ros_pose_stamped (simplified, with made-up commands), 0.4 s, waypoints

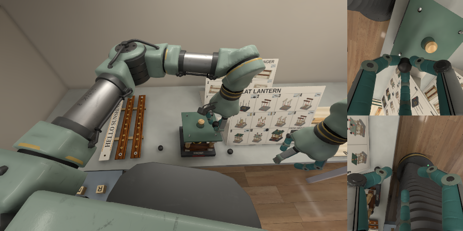R 319 -352 999, -1 0 -100, -99 13 1, 53, tips 0 -35 147, 30 17 147, -30 17 147. L 407 -112 1030, -1 1 -100, 45 89 1, 21, tips 0 18 146, 16 -9 146, -17 -9 146. Base. Head 8 50. Camera 101 7 1430, 63 9 -77, 14 -99 0
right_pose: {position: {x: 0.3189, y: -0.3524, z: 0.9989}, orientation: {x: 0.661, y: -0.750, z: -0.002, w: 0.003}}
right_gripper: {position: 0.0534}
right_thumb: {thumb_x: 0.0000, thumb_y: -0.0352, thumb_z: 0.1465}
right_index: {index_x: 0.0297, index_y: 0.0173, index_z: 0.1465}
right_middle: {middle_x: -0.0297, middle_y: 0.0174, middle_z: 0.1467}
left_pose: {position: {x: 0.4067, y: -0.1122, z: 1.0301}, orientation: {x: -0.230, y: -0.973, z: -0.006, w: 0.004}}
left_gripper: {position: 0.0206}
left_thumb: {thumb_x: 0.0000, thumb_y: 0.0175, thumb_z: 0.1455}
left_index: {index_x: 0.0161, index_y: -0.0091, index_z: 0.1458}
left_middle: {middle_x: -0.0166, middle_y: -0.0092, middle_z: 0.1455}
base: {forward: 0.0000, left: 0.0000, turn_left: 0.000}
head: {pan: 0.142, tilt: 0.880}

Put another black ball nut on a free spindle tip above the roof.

right_pose: {position: {x: 0.3189, y: -0.3521, z: 0.9990}, orientation: {x: 0.661, y: -0.750, z: -0.001, w: 0.003}}
right_thumb: {thumb_x: 0.0000, thumb_y: -0.0355, thumb_z: 0.1462}
right_index: {index_x: 0.0297, index_y: 0.0176, index_z: 0.1466}
right_middle: {middle_x: -0.0300, middle_y: 0.0177, middle_z: 0.1468}
left_pose: {position: {x: 0.4095, y: -0.1366, z: 1.0050}, orientation: {x: -0.168, y: -0.986, z: -0.003, w: -0.001}}
left_gripper: {position: 0.0059}
left_thumb: {thumb_x: 0.0000, thumb_y: 0.0055, thumb_z: 0.1396}
left_index: {index_x: 0.0000, index_y: 0.0002, index_z: 0.1366}
left_middle: {middle_x: -0.0007, middle_y: -0.0010, middle_z: 0.1374}
base: {forward: 0.0001, left: -0.0001, turn_left: -0.001}
